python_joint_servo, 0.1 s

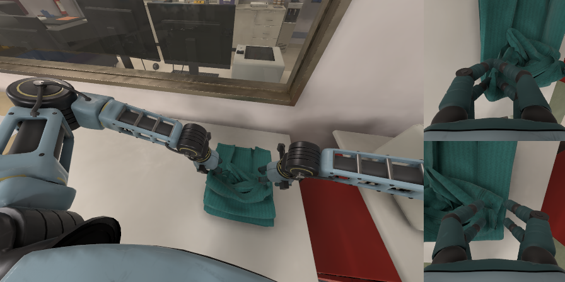R joints 96 48 -111 127 -111 70 -15, 411 -133 160, 23 4 -97, 14 -99 0, 31, tips 19 -24 131, 19 24 131, -19 23 131, -19 -24 131. L joints 100 46 -114 130 -109 61 4, 389 87 172, 22 -19 -96, 6 -98 21, 0, tips 19 3 131, 19 -5 132, -19 -9 130, -19 7 130. Torso joints 714. Base. Head 15 50. Camera 128 20 660, 62 17 -77, 26 -97 0
right.servo_j([1.669, 0.837, -1.942, 2.212, -1.942, 1.221, -0.258])
right.gripper.move(0.031)
right.move_thumb(0.019, -0.024, 0.131)
right.move_index(0.019, 0.024, 0.131)
right.move_middle(-0.019, 0.023, 0.131)
right.move_ring(-0.019, -0.024, 0.131)
left.servo_j([1.743, 0.798, -1.991, 2.273, -1.904, 1.060, 0.074])
left.gripper.move(0.000)
left.move_thumb(0.019, 0.003, 0.131)
left.move_index(0.019, -0.005, 0.132)
left.move_middle(-0.019, -0.009, 0.130)
left.move_ring(-0.019, 0.007, 0.130)
torso.move(0.714)
base.move(0.000, 0.000, 0.000)
head.move(0.262, 0.873)

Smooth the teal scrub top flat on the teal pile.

right.servo_j([1.617, 0.818, -1.970, 2.202, -2.024, 1.199, -0.184])
right.move_middle(-0.019, 0.024, 0.131)
left.move_thumb(0.019, -0.029, 0.107)
left.move_index(0.019, 0.041, 0.087)
left.move_middle(-0.019, 0.033, 0.093)
left.move_ring(-0.019, -0.035, 0.092)
head.move(0.260, 0.872)
